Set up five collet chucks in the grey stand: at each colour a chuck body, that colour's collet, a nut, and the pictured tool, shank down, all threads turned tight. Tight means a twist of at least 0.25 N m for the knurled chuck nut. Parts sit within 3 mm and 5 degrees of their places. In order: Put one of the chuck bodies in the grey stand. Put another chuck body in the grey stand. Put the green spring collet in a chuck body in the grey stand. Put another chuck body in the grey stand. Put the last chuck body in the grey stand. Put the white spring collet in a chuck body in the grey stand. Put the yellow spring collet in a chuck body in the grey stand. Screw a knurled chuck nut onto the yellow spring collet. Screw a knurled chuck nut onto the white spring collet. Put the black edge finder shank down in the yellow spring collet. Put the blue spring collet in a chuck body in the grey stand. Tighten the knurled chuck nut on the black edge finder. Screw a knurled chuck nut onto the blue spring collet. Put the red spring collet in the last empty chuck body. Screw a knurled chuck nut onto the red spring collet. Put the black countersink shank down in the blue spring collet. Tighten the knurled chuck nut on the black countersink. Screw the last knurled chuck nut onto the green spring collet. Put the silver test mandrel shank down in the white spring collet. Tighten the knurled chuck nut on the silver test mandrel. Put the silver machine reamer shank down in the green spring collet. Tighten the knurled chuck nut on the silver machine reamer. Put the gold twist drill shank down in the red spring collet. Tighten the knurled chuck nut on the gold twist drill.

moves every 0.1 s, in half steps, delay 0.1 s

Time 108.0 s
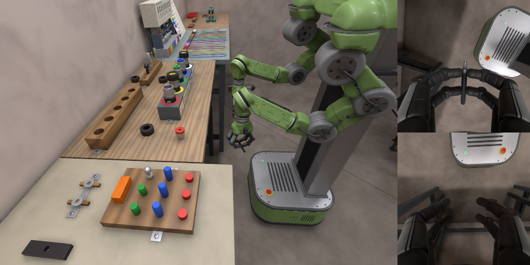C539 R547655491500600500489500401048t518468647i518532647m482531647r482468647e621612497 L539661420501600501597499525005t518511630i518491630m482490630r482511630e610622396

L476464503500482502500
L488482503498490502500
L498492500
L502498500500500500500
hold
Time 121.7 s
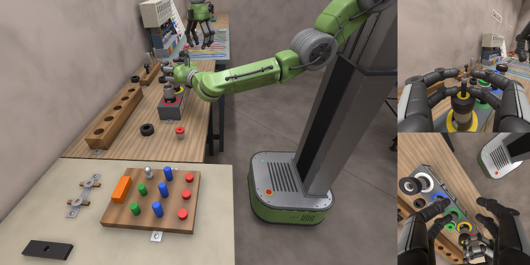C539 R499560474500600500576500435048t518468647i518532647m482531647r482468647e573514489 L469570441439498579579499561021t518519631i518482630m482482630r482518630e581549397

hold
Li500499500
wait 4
L510498493
L519496479
L530494466
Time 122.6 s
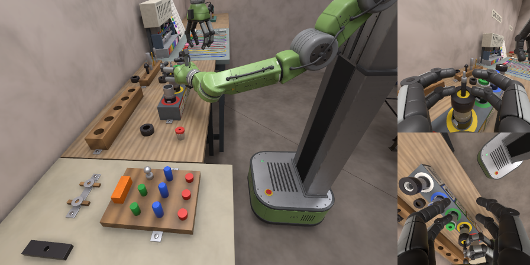C539 R499560474500600500576500435048t518468647i518532647m482531647r482468647e573514489 L470570440439498579579498561027t518521631i518479631m482479630r482521631e581549397

L536494460
L540492466496502498500
L537488476490502493500
L535486488479502487500
L532484494471504484500
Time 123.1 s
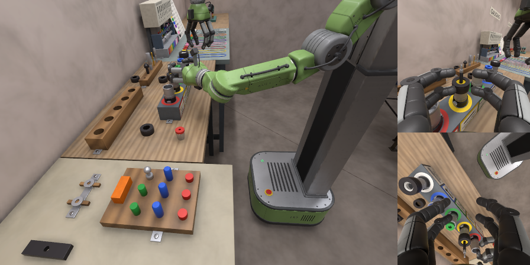C539 R499560474500600500576500435048t518468647i518532647m482531647r482468647e573514489 L478568432440505579580499561027t518521631i518479631m482479630r482521631e590549396

L532480498467504480500
L534478500467504480500
L536480502467506480500
L534480502467506478500
L534480502467506478500
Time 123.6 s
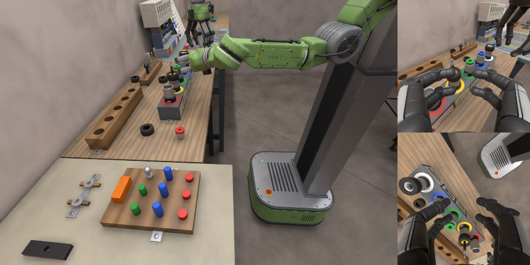C539 R499560474500600500576500435048t518468647i518532647m482531647r482468647e573514489 L487564431446538575582502557027t518521631i518479631m482479630r482521631e597545397

L534478502469508478500
L536480502469508478500
L536480504469508478500
L534480504469508478500
L532480502471508478500
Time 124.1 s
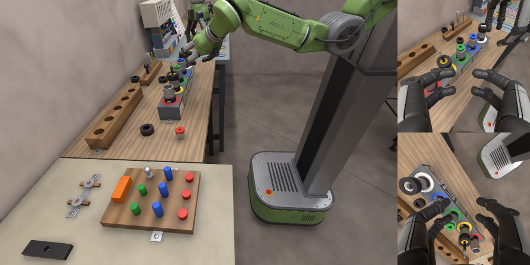C539 R499560474500600500576500435048t518468647i518532647m482531647r482468647e573514489 L496560431461567563585501552027t518521631i518478631m482479630r482521631e595539398

L524486503477506483500
L514492501487504491500
hold
hold
hold
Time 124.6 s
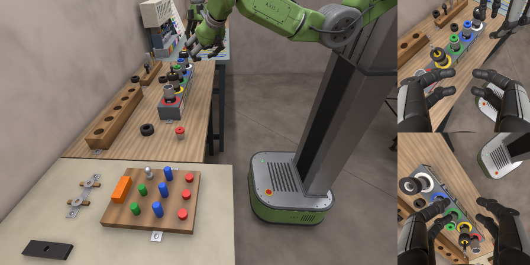C539 R499560474500600500576500435048t518468647i518532647m482531647r482468647e573514489 L500558431471579554587499549027t518521631i518478631m482479630r482521631e592535398

Lt500502502i500498502m500498502r500502502
Lt500512510i500487511m500487511r500513511
Lt500532517i500468517m500468517r500532517
Lt500543514i500460514m500460514r500541514
Lt500539505i500465506m500465506r500535506
Li500478500m500478500r500522500
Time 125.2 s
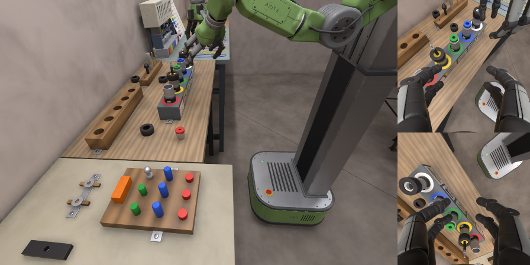C539 R499560474500600500576500435048t518468647i518532647m482531647r482468647e573514489 L500558431471579554587499549098t518558649i518444648m482444648r482556648e592535398

Lt500510498i500487498m500487498r500513498
hold
Lr500503499
hold
L512500501496500498500t501490500i500506500m500506500r500494500
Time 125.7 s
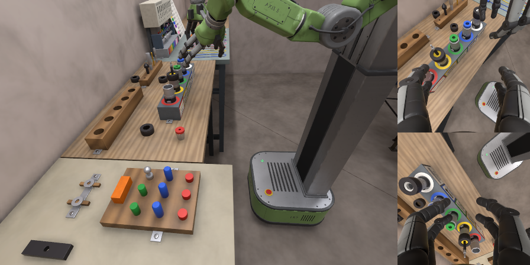C539 R499560474500600500576500435048t518468647i518532647m482531647r482468647e573514489 L500558431471579554587499549126t518574646i518426647m482427646r482574647e592535398

L532502500486502495500t501487500i500511500m500512500r500489500
L552502499475506491500t500488500i500512500m500512500r500488500e520494505
L564502497471506490500t500492500i500511500m500512500r500489500e522494505
L570504498469506488500t500494500i500511500m500512500r500489500
L572506498467508486500t500495500i500511500m500512500r500489500
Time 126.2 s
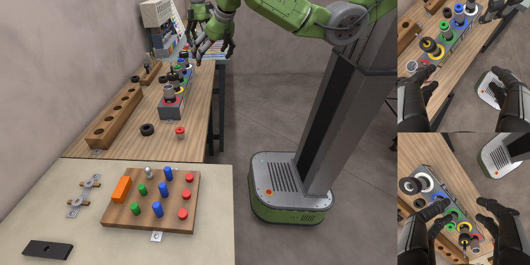C539 R499560474500600500576500435048t518468647i518532647m482531647r482468647e573514489 L511559430477588541589502546102t518559647i518441647m482442647r482559647e596534399

L572506498467508484500t500495500i500511500m500512500r500489500
L570504496467508484500t500494500i500511500m500512500r500489500
L570506498467508484500t500493500i500511500m500512500r500488500
L570506498467508482500t500492500i500511500m500512500r500488500e512480497
L564506499471508484500t500491500i500512500m500511500r500488500e506488498
